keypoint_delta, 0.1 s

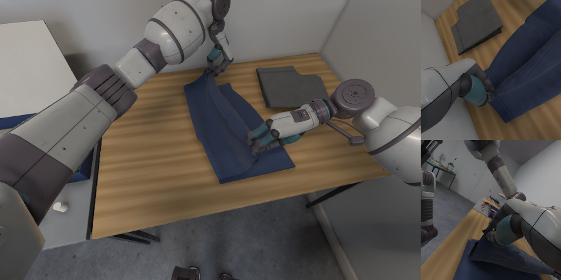R 142 487 269, -48 87 -11, -86 -49 -16, 0, tips 21 54 151, 29 71 154, 6 68 153. L 0 535 667, -50 86 -10, -84 -51 -18, 0, tips 18 -55 151, 29 -69 155, 6 -69 155. Base. Head 10 58. Camera 646, 0 85 52, 100 0 0

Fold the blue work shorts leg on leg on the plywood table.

R521520504495498498496497498t504526487i499478491m501493496 L514512502493495500493496500t509473487i500524489m501514493 B500500500 E500500
